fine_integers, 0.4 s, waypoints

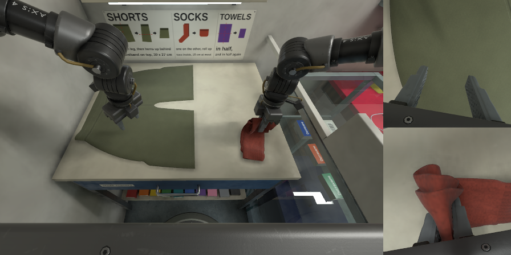R 497 -272 181, -11 0 -99, -99 1 11, 14. L 479 226 245, 12 17 -98, 81 -59 0, 56. Base. Head 0 54. Camera 123 0 702, 58 0 -81, 0 -100 0
49716,-27232,18097,21593,-21753,-1211,1425,47883,22584,24513,-26997,-13792,-2849,5564,0,0,0,6,9510

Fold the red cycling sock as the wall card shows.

51316,-27231,16697,21622,-21752,-1181,1078,47869,22631,24523,-26997,-13794,-2848,5563,15,0,6,18,9505
